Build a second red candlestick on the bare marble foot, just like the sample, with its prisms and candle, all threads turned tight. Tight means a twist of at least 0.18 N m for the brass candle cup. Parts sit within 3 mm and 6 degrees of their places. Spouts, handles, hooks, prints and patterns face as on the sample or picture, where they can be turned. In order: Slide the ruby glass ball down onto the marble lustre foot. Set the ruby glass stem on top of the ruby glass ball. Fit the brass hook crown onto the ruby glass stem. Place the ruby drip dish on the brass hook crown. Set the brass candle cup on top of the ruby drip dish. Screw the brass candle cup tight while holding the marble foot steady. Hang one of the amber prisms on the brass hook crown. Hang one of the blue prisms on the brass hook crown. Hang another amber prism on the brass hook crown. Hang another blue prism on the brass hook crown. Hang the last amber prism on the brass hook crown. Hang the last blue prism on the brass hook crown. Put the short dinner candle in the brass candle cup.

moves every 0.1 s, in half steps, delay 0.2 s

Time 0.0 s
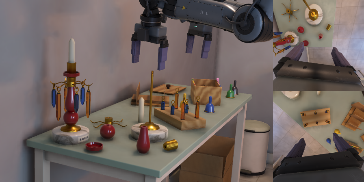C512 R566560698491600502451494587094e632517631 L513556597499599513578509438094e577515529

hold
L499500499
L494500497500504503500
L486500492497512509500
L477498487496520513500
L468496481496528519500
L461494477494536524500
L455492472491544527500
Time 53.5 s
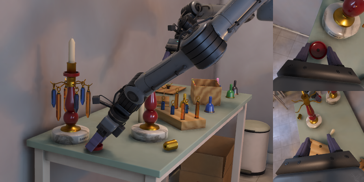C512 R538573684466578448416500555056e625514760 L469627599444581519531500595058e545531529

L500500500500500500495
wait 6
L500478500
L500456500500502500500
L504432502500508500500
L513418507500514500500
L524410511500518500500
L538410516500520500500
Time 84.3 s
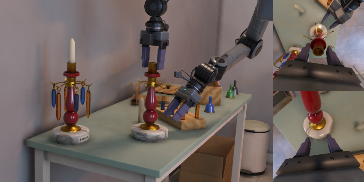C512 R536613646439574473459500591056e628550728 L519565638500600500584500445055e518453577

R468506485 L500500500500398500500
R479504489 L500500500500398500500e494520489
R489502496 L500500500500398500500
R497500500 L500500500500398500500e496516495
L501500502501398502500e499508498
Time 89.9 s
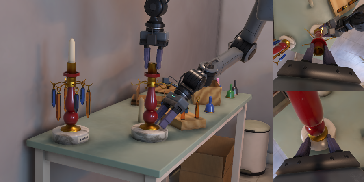C512 R526618642438573473460500591056e620553720 L519565638500600500593500463033e519450579

L501500502500606500500e499504498
L501500502500604500500
L501500502499584498500
L501500502499560498500
L501500502500532500500
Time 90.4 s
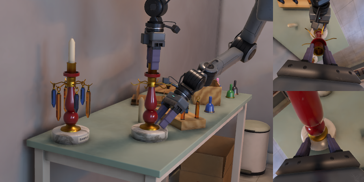C512 R526618642438573473460500591056e620553720 L519565638499600500521500402033e520449580

L500500500500510500500
hold
hold
L501500502500500500513
hold
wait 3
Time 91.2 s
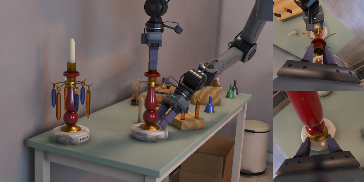C512 R526618642438573473460500591056e620553720 L519565638500600500500500400033e520447581

hold
L500500497500486500500
L500500497500466500500
L499500498500440500500
L499500498500414500500
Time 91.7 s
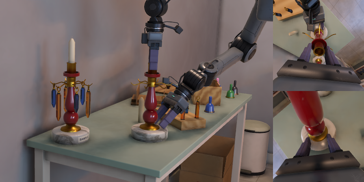C512 R526618642438573473460500591056e620553720 L519565639500600500504500400046e520447581

L500500497500398500500
L500500497500394500500
L500500500500394500500
L500500500500394500500
L499500498500392500500e494520492
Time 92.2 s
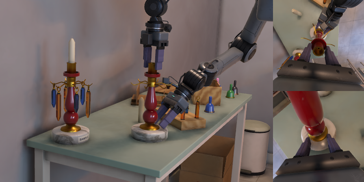C512 R526618642438573473460500591056e620553720 L519565639500600500575500434046e518454577

L499502498500392500500
L500502500500394500500
L500500497500394500500
L500500497500394500500
L500500497500394500500e497520492
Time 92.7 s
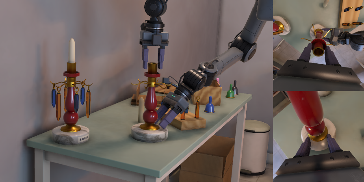C512 R526618642438573472460500591056e620553720 L519565639500600500596500530046e515461574

L502500499500394500500
L500500500498394501500
L499502498500392500500e501502504
L500500500500392500500
L500500497500394500500e500504500
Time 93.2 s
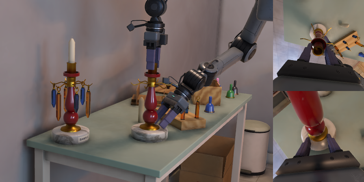C512 R526618642438573473460500591056e620553720 L519565639500600500525500597046e514467571

L502500499500394500500e500496500
L499500498500394500500e500498500
L500500500500394500500e500498500
L500500497500392500500e501494502
L500500497500392500500
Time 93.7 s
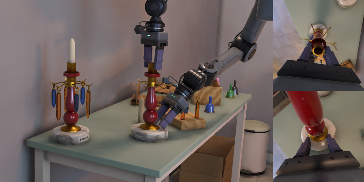C512 R526618642438573472460500591056e620553720 L519565639500600500431500572046e514467572

L500500500500394500500e499502498
L500500500500394500500e501494504
L499500498500394500500
R500516500 L500502497500392500500e498512494
L500500497500404500500e501494502
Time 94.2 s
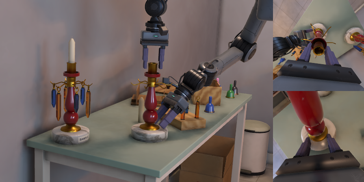C512 R526618642438573472460500591056e620553720 L519565639500600500401500489046e514466572

L500498500500428500500
L500500500500454500500
L500502497500480500500
hold
hold
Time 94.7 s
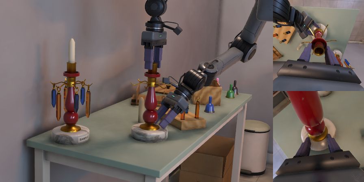C512 R526618642438573472460500591056e620553720 L519565639500600500444500417046e514468571

L500500500
L500500500500500500484
hold
hold
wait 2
L500500500500500500495
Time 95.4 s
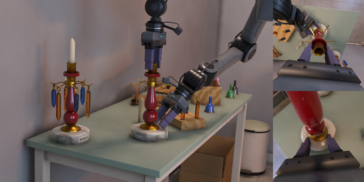C512 R526618642438573472460500591056e620553720 L519565639500600500446500416039e514468571

L500500500500512500500
L500500500500534500500
L500500500500562500500e502482506
L500500500500588500500
L500500500500602500500
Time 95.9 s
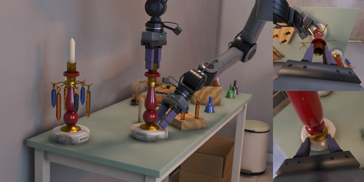C512 R526618642438573472460500591056e620553720 L519565638500600500437500423033e514467571

L500500500500606500500e506474511
L500500500500606500500
L500500500500606500500
L500500500498608501500e507472515
L500500500498606501500
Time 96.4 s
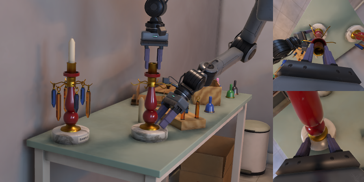C512 R526618642438573472460500591056e620553720 L519565639500600500400500505033e515461573

L500500500500606500500
L500500500500606500500e510472515
L500500500500606500500
L500500500500608500500
L500500500500608500500
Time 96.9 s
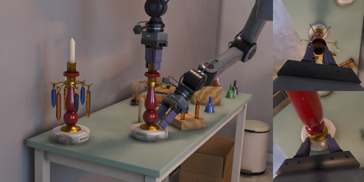C512 R526618642438573472460500591056e620553720 L519565638500600500452500588033e517454577

L500500500500606500500e505490509
L498500501500606500500
L498500501500606500500e500502500
L498500501500608500500
L498500501500608500500e499504498
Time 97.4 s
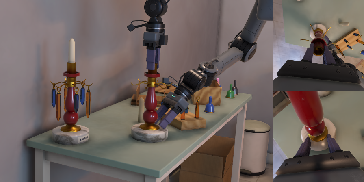C512 R526618642438573472460500591056e620552720 L519565638500600500549500587033e519449580

L498500501500606500500
L500500503500606500500e499500498
L500500503500608500500
L501500502500606500500e499504498
L501500502500606500500
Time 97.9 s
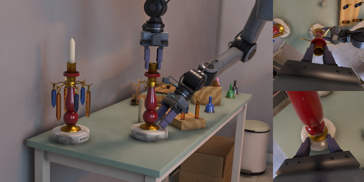C512 R526618642438573472460500591056e620553720 L519565638500600500600500503033e519449580

L501500502500606500500e498504497
L501500502500608500500
L501500502500608500500
L501500502500594500500
L501500502500574500500
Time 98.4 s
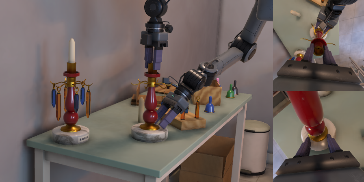C512 R526618642438573473460500591056e620553720 L519566638499600500555500417033e519449580

L501500502500546500500
L501500502500520500500
hold
hold
L501500502499498498513
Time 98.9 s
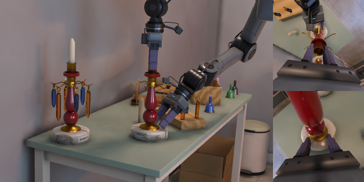C512 R526618642438573472460500591056e620553720 L518566638499600500500500400033e521445583

hold
hold
hold
hold
hold
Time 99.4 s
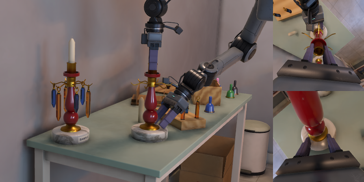C512 R526618642438573472460500591056e620553720 L519566638500600499500499400033e521445583

L500500497500496500500
L500500497500478500500
L500500497500454500500
L499500498500426500500
L500500500500404500500
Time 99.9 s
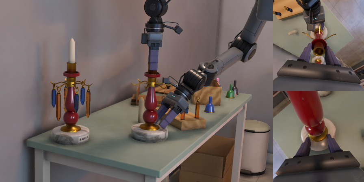C512 R526618642438573472460500591056e620553720 L519565639500600500507500400046e521446583

L500500497500394500500
L500500497501394502500
L499502498501394502500
L500502500500394500500
L500500500500394500500e493522491
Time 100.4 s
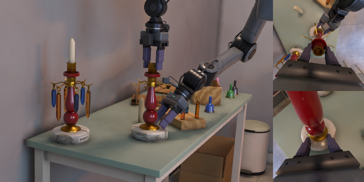C512 R526618642438573472460500591056e620553720 L519565639500600500581500442046e518453578

L500500500500392500500
L499500498500394500500
L500500497500394500500
L502500499500394500500e495522491
L502500499500394500500
